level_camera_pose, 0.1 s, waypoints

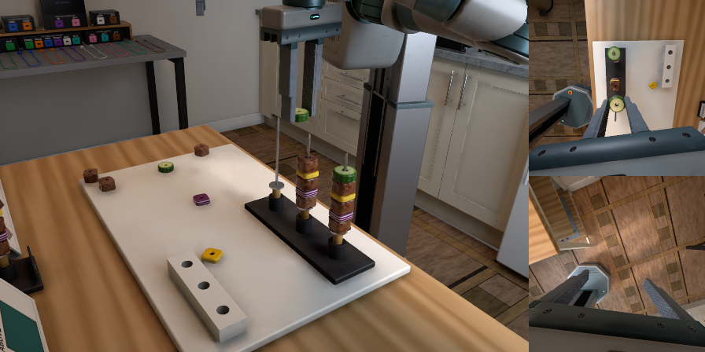R -213 202 1632, 0 100 0, -8 0 100, 128. L 59 246 718, 0 100 0, -76 0 -65, 36. Base. Camera 496, 1 46 89, 100 -1 0
R447550658500600500492500600128 L515562429500600500424500435036 B500500500

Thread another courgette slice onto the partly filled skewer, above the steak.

R446551658500600500492500600128 L519563424500600500424500435035
